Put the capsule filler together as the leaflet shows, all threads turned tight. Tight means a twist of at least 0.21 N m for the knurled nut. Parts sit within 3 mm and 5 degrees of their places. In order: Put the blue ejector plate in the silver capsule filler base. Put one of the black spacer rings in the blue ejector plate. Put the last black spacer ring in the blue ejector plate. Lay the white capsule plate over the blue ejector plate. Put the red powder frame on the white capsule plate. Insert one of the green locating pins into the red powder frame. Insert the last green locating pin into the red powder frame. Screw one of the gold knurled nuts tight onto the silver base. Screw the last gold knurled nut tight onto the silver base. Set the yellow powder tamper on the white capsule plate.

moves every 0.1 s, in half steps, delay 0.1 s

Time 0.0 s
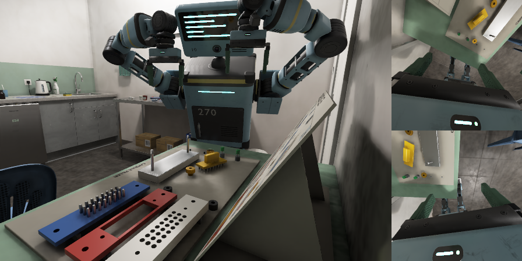C513 R471506454500600500403499526110e411468498 L542493434500600500404500527110e614463443

hold
B500499502
B500496506
B500493512
B500489519
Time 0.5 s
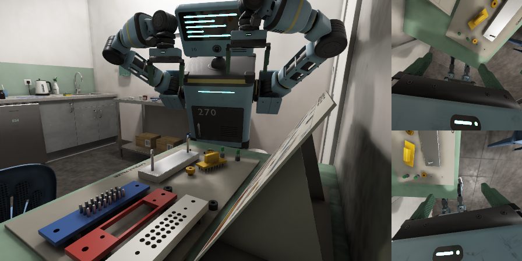C513 R471506453499600500403499525110e410468497 L543493434500600500403500526110e614463443

B500485526
B501481531
B501478537
B501475542
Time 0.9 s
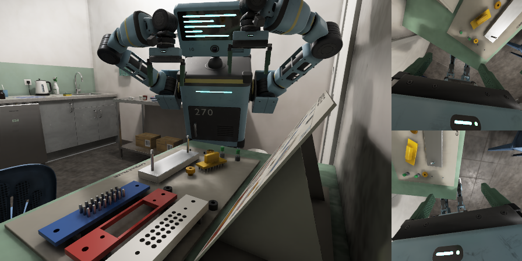C513 R472505450499600500402499518110e408468490 L544493436500600500402500519110e615463451

B501473547
B502470551
B502467555
B502465558
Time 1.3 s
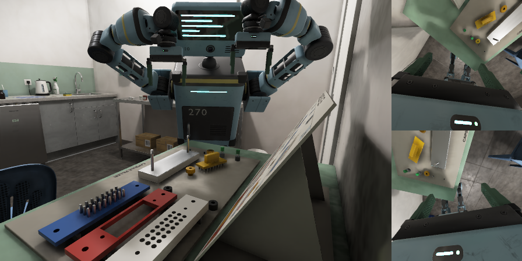C513 R474505444499600500400499502110e405468475 L548493441500600500400500503110e615463465

B502464561
B502463563
B502463565
B503462566
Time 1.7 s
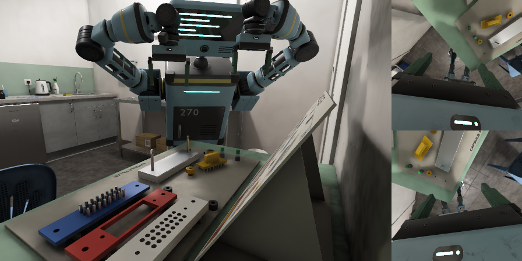C513 R477506437499600500401499484110e403468455 L550493448500600500401500485110e612463483

B503461567
B503461566
B502461566
B502462564
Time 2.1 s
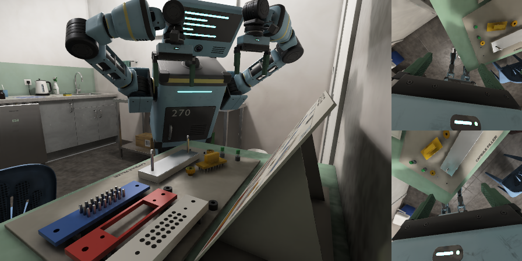C513 R482506430499600500406499465110e407468433 L551493455500600500406500465110e606463502

B502463562
B502465559
B502468555
B502470552
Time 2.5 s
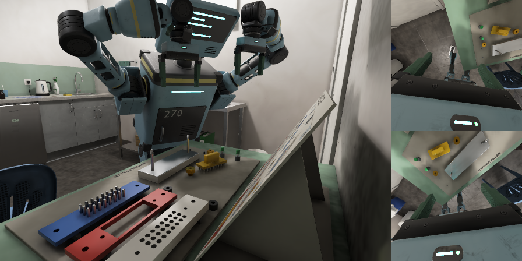C513 R488506425499600500414499448110e413468414 L551493462500600500414500449110e596463519

B502472549
B501474543
B501477538
B500481533
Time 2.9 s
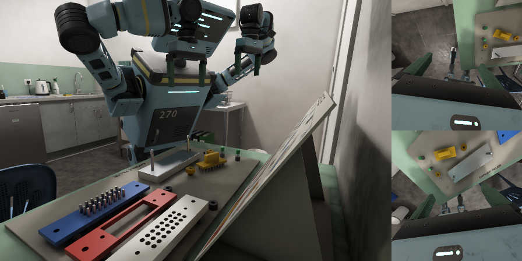C513 R493506421499600500423499437110e421468400 L551493468500600500422500437110e587463530

B500485527
B500488521
B501491515
B500495509
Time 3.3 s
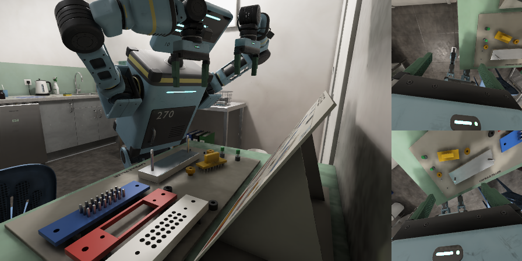C513 R496506420499600500428499431110e426468392 L550493471500600500427500432110e580463536

hold
hold
hold
hold
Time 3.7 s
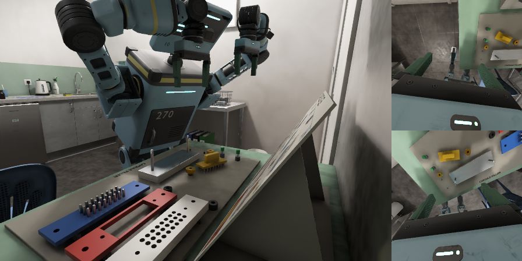C513 R497505420499600500428499430110e427468391 L550493471500600500428500431110e579463537

hold
R483520472500514500462 L500500531
R464540442500530500500 L501500563
R451552424500542500500 L501498569
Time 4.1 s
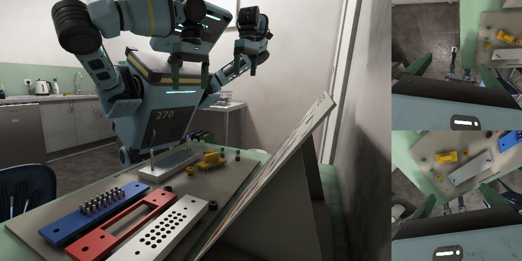C513 R494508416499600500424499436099e426469390 L550493475500600500428500431110e580463539

R447558416500546500500e426544483 L501498556
R446562410500548500500e424544489 L501500532
R446562410500548500500e427548492 L499500510
R444562410500546500500e435548496
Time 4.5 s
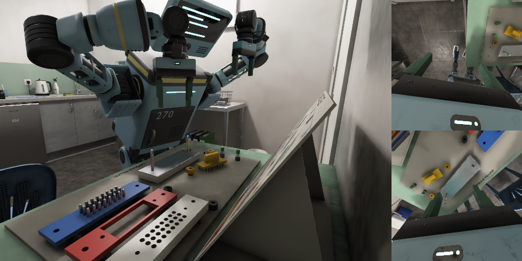C513 R483521398500600500406500465072e410479387 L550493485500600500428500431110e582465549

R444560410500546500500e437544501
R444560411500548500500e441544504
R446560412498548499500e448540506
R446562410498548499500
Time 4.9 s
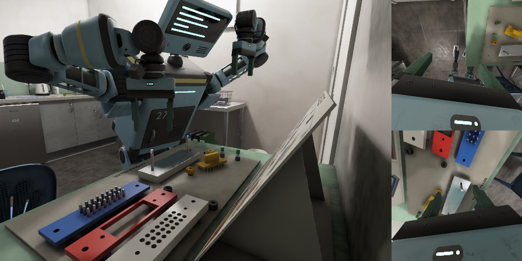C513 R472532381500600501400500495072e396489386 L550493485500600500428500431110e582465549

R446562410500548500500
R446560412500546500500
R447558414499544502500
R454550427499540502500
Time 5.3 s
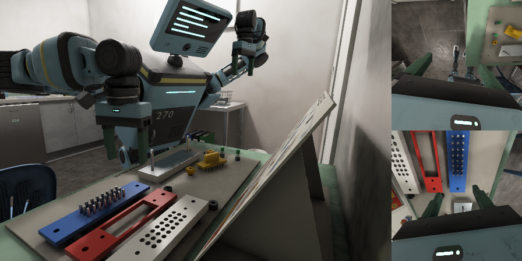C513 R459547360500600501406500534072e388497388 L550493485500600500428500431110e582465549

R466538445498530499500
R481520470498516499500
R494506490
hold
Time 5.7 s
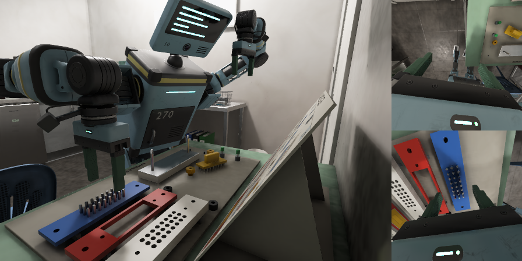C513 R453554350500600501414499551072e386501388 L550493485500600500428500431110e582465549

hold
hold
hold
R501524502e498500501
R501548502e498502501
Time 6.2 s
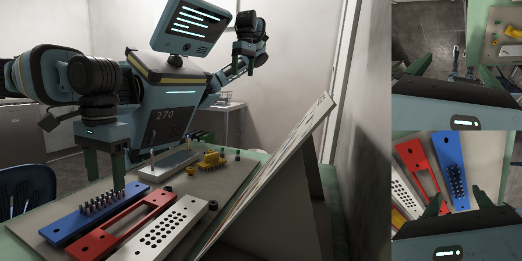C513 R453554350499600500414499551072e386501388 L550493485500600500428500431110e582465549

R499556504e498510499
R501550504
R501530502
R500510500
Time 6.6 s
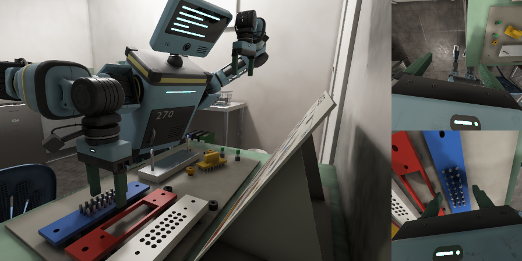C513 R453565351499600500414499550072e386502388 L550493485500600500428500431110e582465549

hold
hold
R500500500500500500460
R500500500500500500460
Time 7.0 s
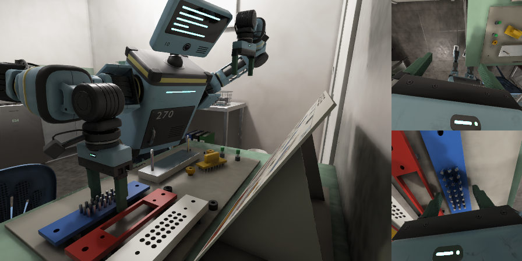C513 R453566351500600500414499550071e386503388 L550493485500600500428500431110e582465549

R500500500500500500460
R500500500500500500490
R501494502500500500490
R508464508500500500490
R515430519
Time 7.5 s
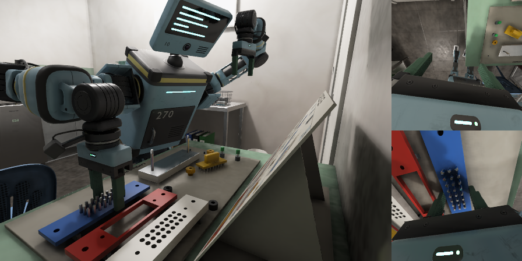C513 R453566351499600500414499550056e386503388 L550493485500600500428500431110e582465549

R530406535 L501500502
R540406551
R554424567e524466494
R563448580e536466491
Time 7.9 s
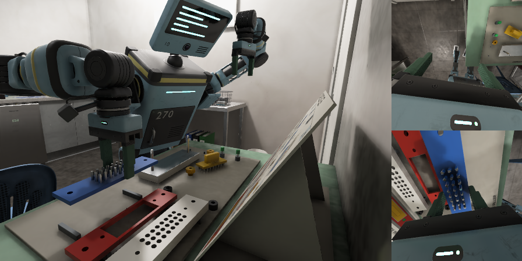C513 R459549358500600500414500551056e388498388 L550493485500600500428500431110e582465549

R571474588e543472489
R574494592e551476487
R576504592e560474488
R576506592e565472489
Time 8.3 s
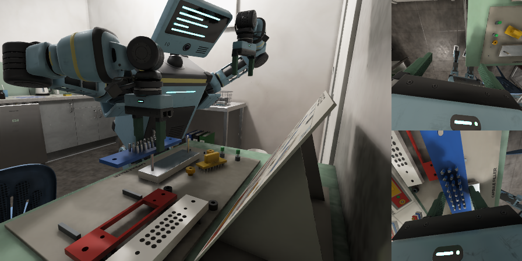C513 R473542376499600500414500551056e397492385 L550493485500600500428500431110e582465549

R573506593
R572504591
R561504578
R548504559
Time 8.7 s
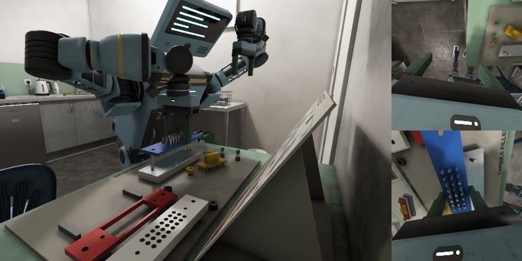C513 R489543396499600500414500551056e413487384 L550493485500600500428500431110e582465549

R526500532
hold
hold
hold
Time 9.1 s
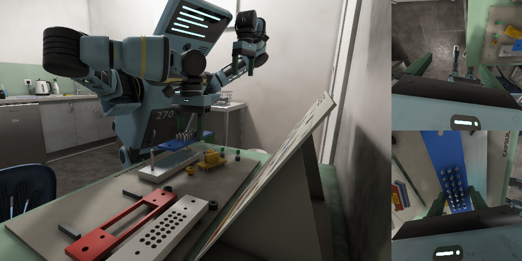C513 R496544404500600500414500551056e421485384 L550493485500600500428500431110e582465549

R473502515e475496501
R446504530e454500502
R436502536e446504501
R444502530e453502503
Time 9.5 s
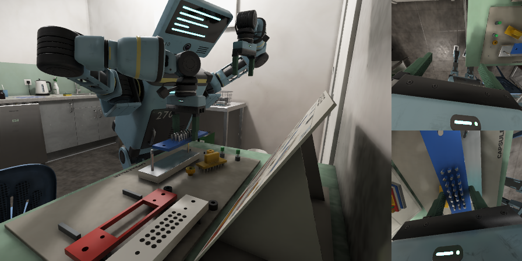C513 R490545407500600500414500551056e416485384 L551493485500600500428500431110e582465549

R466508517
R490512506
R500516500
R502518501
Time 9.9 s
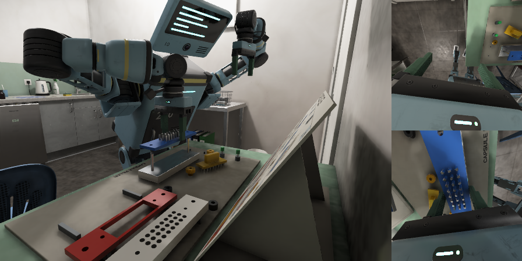C513 R482546411500600500414500550056e410486384 L550493485500600500428500431110e582465549

R500516500
R501518498
R501522498
R501524498
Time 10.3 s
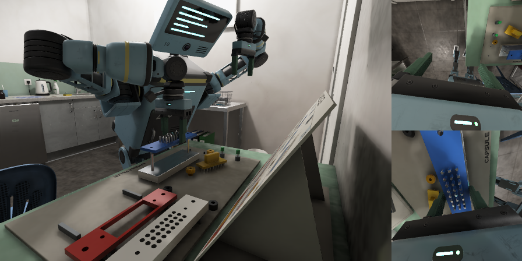C513 R482547411500600500414500550056e410487384 L550493485500600500428500431110e582465549

R499522502
R498520506
R498520506
R498520506
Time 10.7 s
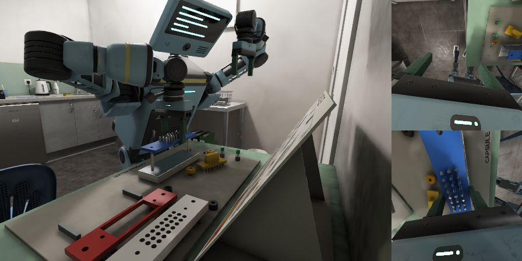C513 R482548411501600499414501551056e410487384 L550493485500600500428500431110e582465549

R501510498
R499502496
hold
hold
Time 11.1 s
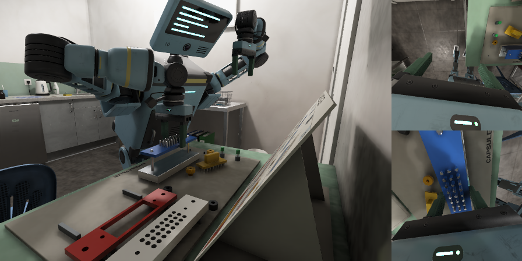C513 R482552412500600500414500550056e411489383 L550493485500600500428500431110e582465549

R501500498
hold
R499498498
R499492498
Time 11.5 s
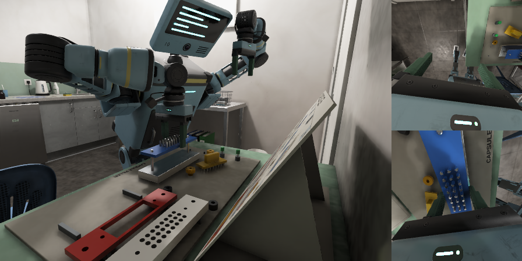C513 R482552412500600500414500551056e411489383 L550493485500600500428500431110e582465549

R501486498498502499500
R501486498
R500488500
hold
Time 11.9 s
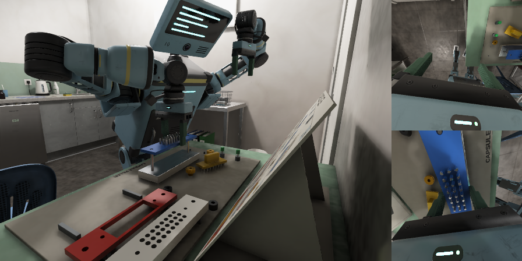C513 R482550412500600500414500551056e411488383 L550493485500600500428500431110e582465549

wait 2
R500500500
R498502499
R498508499
R497510497
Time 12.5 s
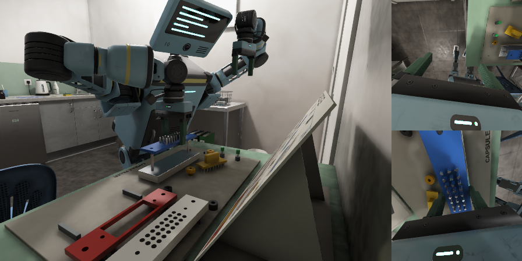C513 R482549412500600500414500551056e411488383 L550493485500600500428500431110e582465549

R499510498
R499508498
R502506499
R506502500
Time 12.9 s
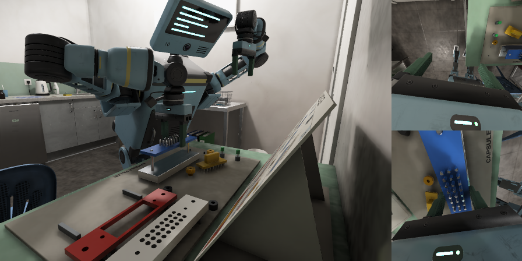C513 R482551412500600500414500551056e411489383 L550493485500600500428500431110e582465549

R506504500
R504506499
R501504498
R499502498
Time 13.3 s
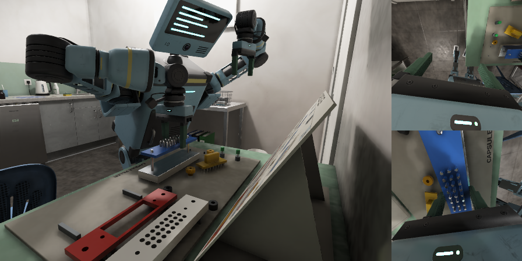C513 R482552412500600500414500551056e411489383 L550493485500600500428500431110e582465549

hold
hold
R501518498
R501538498e503508497
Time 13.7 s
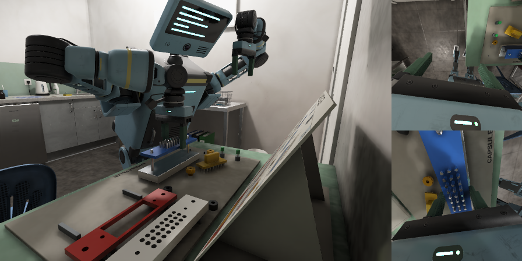C513 R482553412500600500414500551056e411489383 L550493485500600500428500431110e582465549

R501546498
R501542498
R501532498
R501520498
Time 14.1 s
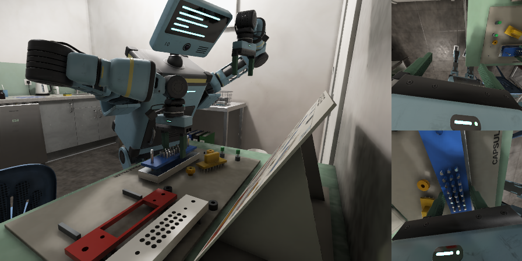C513 R482561412500600500414500551056e412492382 L550493485500600500428500431110e582465549

R501510498
hold
hold
R501506498500500500512
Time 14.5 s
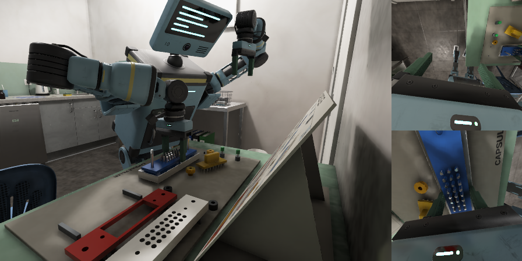C513 R482563412500600500414500551056e413493382 L550493485500600500428500431110e582465549

hold
hold
hold
R501488496
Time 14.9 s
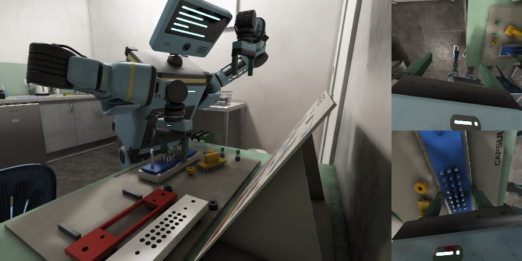C513 R482563412499600500414499551068e413493382 L550493485500600500428500431110e582465549

R502456492
R512436472501510498500
R526442443501524498500e498478506
R540466416500534500472e514486502
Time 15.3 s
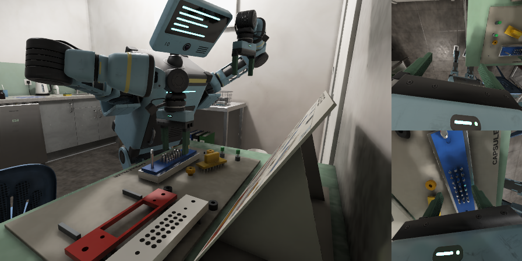C513 R484554407500600500417500555068e411491383 L550493485500600500428500431110e582465549

R546488403500538500500e527494499
R547504401500540500500e534502497
R547508399500540500500e538506496
R547512399498538499500e547508497
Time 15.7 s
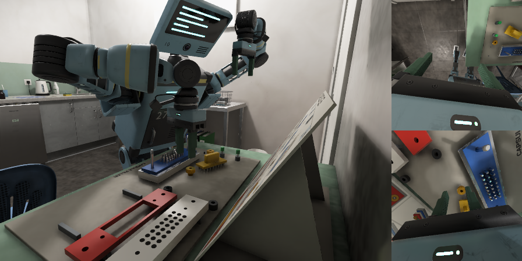C513 R494552387500600501436499577040e416489383 L550493485500600500428500431110e582465549

R548512397498538499500e554506499
R548516397498540499500
R549518400500542500500
R541524414500536500500
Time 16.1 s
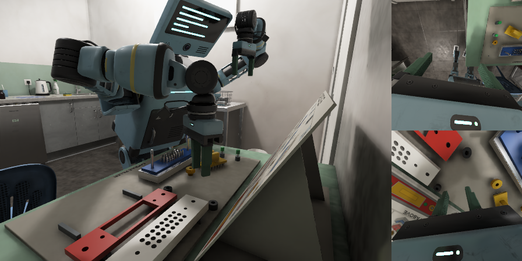C513 R503554367500600500457500590040e427491382 L550493485500600500428500431110e582465549

R530532438498524499500
R519530464498512499500
R508518486
hold
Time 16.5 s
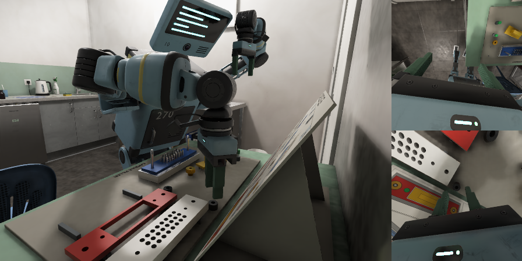C513 R509560353499600501475499597040e439496383 L550493485500600500428500431110e582465549

hold
hold
R500518500
R500536500
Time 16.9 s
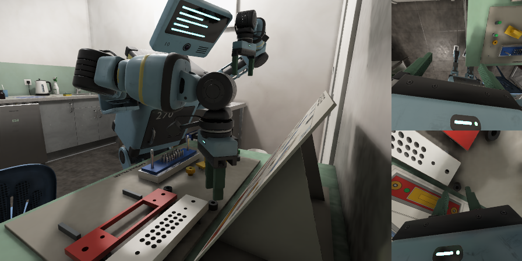C513 R509561353500600500475500597040e439496383 L550493485500600500428500431110e582465549

R498542501
R499534502
R500522500
hold
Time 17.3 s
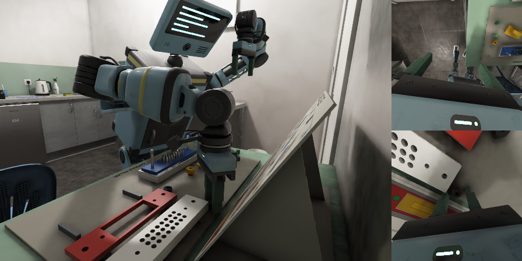C513 R509569354500600500475499597040e439500382 L550493485500600500428500431110e582465549

hold
hold
R500498500498500499460
hold
R500500500500500500500
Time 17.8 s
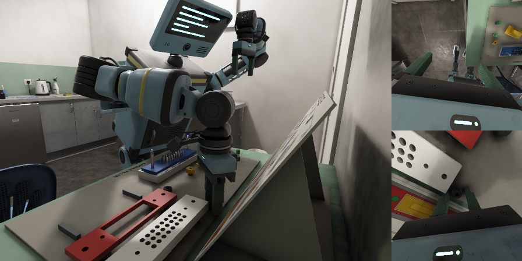C513 R509569353500600499475500597030e439500382 L550493485500600500428500431110e582465549

hold
hold
hold
R498484508
R495454517
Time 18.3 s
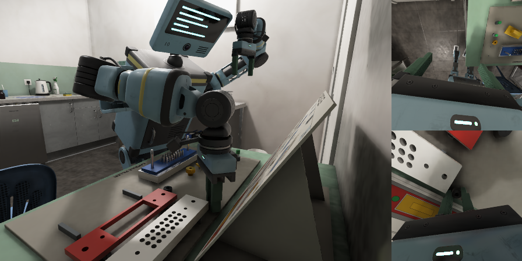C513 R509569353500600500475500597021e439500382 L550493485500600500428500431110e582465549

R491436539
R484444570e460458501
R480458594e456460502
R477466604
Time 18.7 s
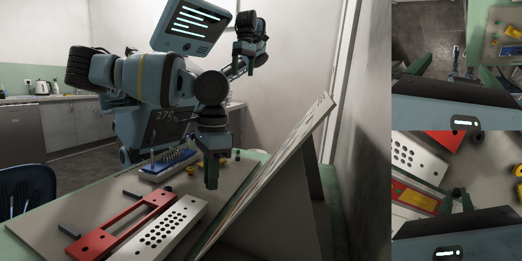C513 R507558362500600499475501597021e433494382 L550493485500600500428500431110e582465549

R476472606
R476474606
R476476606
R476476606e488474507
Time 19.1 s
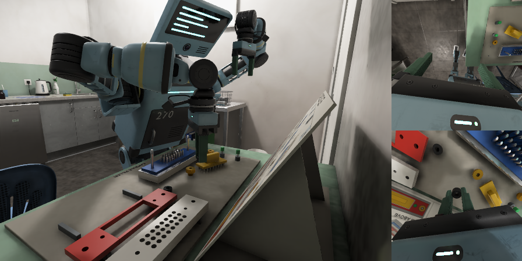C513 R503551384500600499475501597021e426488383 L550493485500600500428500431110e582465549

R478474608e495470509
R478474608e504472509
R476474607e509472511
R476474606e515468513
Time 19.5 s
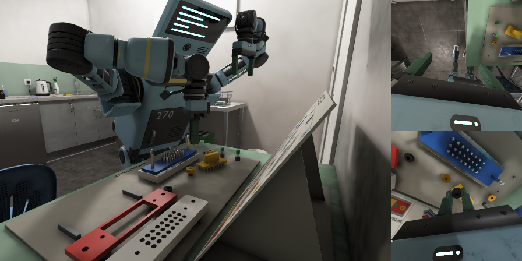C513 R498547404500600499475501597021e424482385 L550493485500600500428500431110e582465549

R479478596
R485482577
R490488549
R496494522
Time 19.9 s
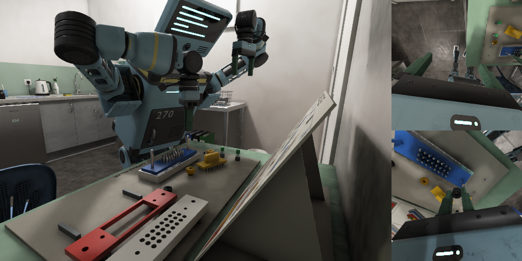C513 R493541427500600499475501597021e427476387 L550493485500600500428500431110e582465549

hold
hold
hold
R502518501
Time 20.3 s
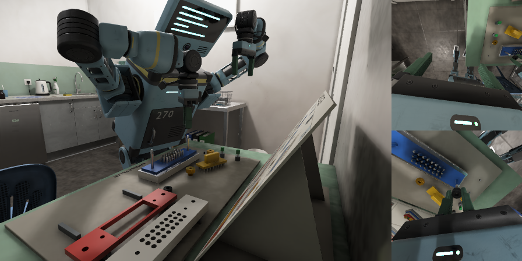C513 R493540429500600500475500597021e428475388 L550493485500600500428500431110e582465549

R502532501
R502532501
R502522501
R500518500
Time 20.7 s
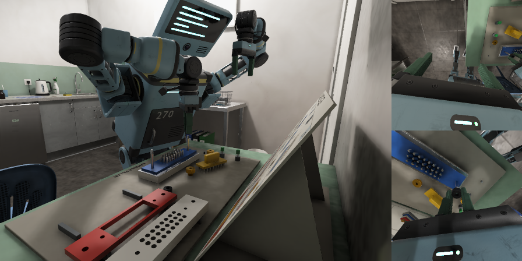C513 R493546430500600500475500597021e430478387 L550493485500600500428500431110e582465549

R500518500
R501516498e502500501
R501514498
R501510498
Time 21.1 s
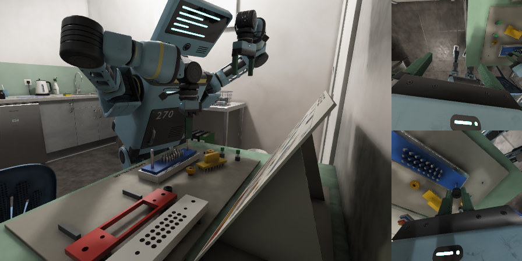C513 R493549429500600500475500597021e431479386 L550493485500600500428500431110e582465549

R501506498
R499504502
R498506506
R498508506
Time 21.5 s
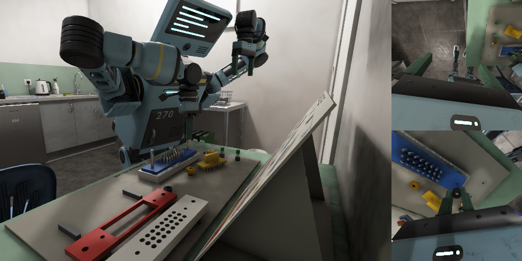C513 R493550430500600500475500597021e431479386 L550493485500600500428500431110e582465549

hold
R500504500
R501504498
hold
